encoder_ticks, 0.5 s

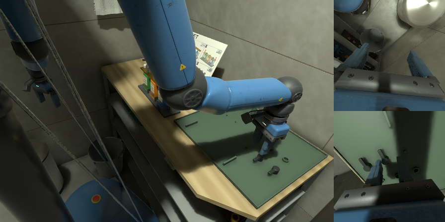R joints 28 13 71 0 -84 3, 460 -417 784, 0 1 -100, 51 86 1, 36. L joints 78 -3 71 0 -68 -60, 144 509 683, 0 0 -100, -30 95 0, 94. Torso joints 757. Base. Camera -111 -480 1290, 61 51 -61, 66 -75 2
2369,2198,2855,2053,1087,2078,36,2934,2017,2857,2048,1270,1360,94,757,0,0,2048

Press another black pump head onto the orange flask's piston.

2387,2214,2820,2049,1108,2061,36,2933,2016,2858,2048,1270,1360,94,757,0,0,2048
